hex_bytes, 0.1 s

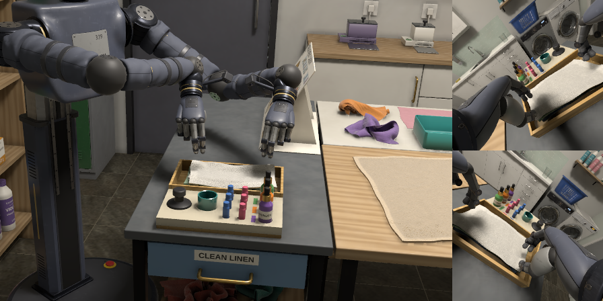R -50 590 1470, 9 99 -10, 0 -10 -99, 27, tips 15 26 124, 24 68 125, 6 68 125, -10 40 66, -21 39 59. L 134 588 1450, -11 98 -17, 17 19 97, 27, tips 15 -26 124, 23 -68 125, 6 -68 125, -10 -40 66, -22 -40 59. Base. Camera 689, 1 38 93, 100 -4 0

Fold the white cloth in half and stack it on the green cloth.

80380B7F7800800800B698008008008008008008008008008008008008008008008057FF7F5800800800B62800800800800800800800800800800800800800800800800800800
